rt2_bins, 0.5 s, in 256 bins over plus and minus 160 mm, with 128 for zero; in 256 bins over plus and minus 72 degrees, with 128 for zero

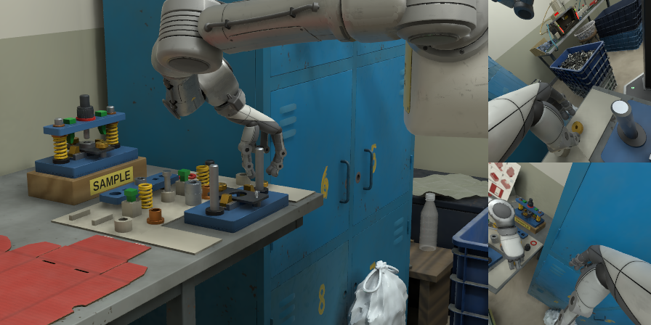R 288 -456 312, -10 12 -99, 94 -31 -14, 104, tips 9 -10 133, 25 112 135, 7 113 135, -11 113 131. L 424 -267 37, 0 0 -100, 71 71 0, 33, tips 14 -26 134, 25 -75 136, 6 -76 135, -11 -44 71. Camera 89 1317 466, 22 -94 -25, -97 -23 -1

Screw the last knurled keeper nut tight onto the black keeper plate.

0 128 128 128 128 128 128 0 128 128 128 128 128 128 128 128 128 128 128 128 129 128 120 128 128 129 173 128 128 128 128 128 128 128 128 128 128 128 128
